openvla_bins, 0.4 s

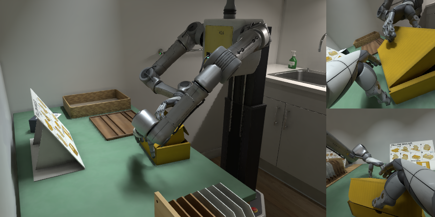R 38 59 1230, 6 88 -47, -89 -16 -42, 77, tips 11 4 134, 25 96 135, 7 97 135, -11 98 131. L -60 163 1158, 17 82 55, 42 44 -79, 102, tips 9 10 133, 24 -105 137, 7 -112 135, -12 -113 131. Base. Camera 1396, 0 -95 -33

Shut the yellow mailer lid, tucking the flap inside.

114 130 124 136 135 107 153 129 129 128 128 128 128 128 128 128 128 128 128 128 128 128 128 128 128 252 128 128 128 128 128 128 128 128 128 128 128 128 128 128 128
